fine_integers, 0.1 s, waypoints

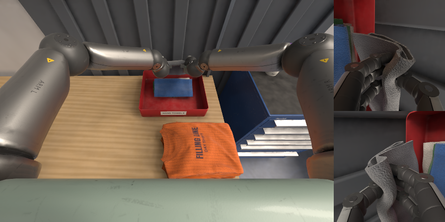R 803 -127 990, 83 1 -56, -56 0 -83, 6, tips 0 -10 147, 23 4 147, 0 14 148, -23 5 147. L 799 27 988, 83 0 -56, 56 1 83, 6, tips 0 11 146, 23 -4 146, 0 -12 148, -23 -4 147. Base. Head 0 57. Camera 127 -1 1528, 54 0 -84, 0 -100 0
80341,-12665,99000,-16363,16227,-8576,625,0,-984,14746,2303,370,14651,0,1411,14808,-2303,467,14699,79916,2722,98784,16271,16429,8634,621,0,1148,14592,2303,-380,14634,0,-1243,14754,-2303,-413,14652,0,0,0,3,9996

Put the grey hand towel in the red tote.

80638,-12632,96522,-16547,16420,-8377,0,0,1011,13794,2303,-236,14389,0,173,14371,-2303,-278,14381,80252,2713,96387,16470,16607,8447,0,0,-464,13835,2303,200,14388,0,-262,14415,-2303,240,14372,6,6,5,-72,9989
